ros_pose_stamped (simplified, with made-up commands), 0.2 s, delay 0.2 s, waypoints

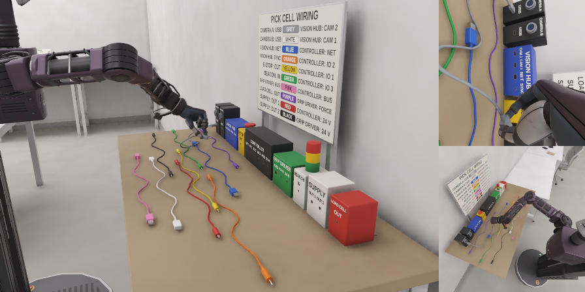R 618 -151 79, 28 -52 -81, 88 48 0, 5, tips 13 27 104, 14 51 106, 5 37 53, -9 36 47, -18 35 43. Base. Camera 241 -1301 417, 34 89 -30, 93 -36 -2
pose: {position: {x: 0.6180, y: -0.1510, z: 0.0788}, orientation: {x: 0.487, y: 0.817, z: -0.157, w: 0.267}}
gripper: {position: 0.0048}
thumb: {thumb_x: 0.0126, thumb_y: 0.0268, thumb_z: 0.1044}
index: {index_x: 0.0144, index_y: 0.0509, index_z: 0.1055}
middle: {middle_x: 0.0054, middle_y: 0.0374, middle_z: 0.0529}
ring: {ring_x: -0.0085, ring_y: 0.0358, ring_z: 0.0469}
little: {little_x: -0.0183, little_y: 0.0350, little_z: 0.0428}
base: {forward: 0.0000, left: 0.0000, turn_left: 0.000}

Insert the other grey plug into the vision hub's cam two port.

pose: {position: {x: 0.6086, y: -0.1088, z: 0.0648}, orientation: {x: 0.365, y: 0.879, z: -0.116, w: 0.283}}
gripper: {position: 0.0000}
thumb: {thumb_x: 0.0146, thumb_y: 0.0463, thumb_z: 0.0969}
index: {index_x: 0.0160, index_y: 0.0325, index_z: 0.0980}
middle: {middle_x: 0.0053, middle_y: 0.0374, middle_z: 0.0538}
ring: {ring_x: -0.0086, ring_y: 0.0358, ring_z: 0.0467}
little: {little_x: -0.0180, little_y: 0.0350, little_z: 0.0428}
base: {forward: 0.0001, left: -0.0005, turn_left: 0.000}
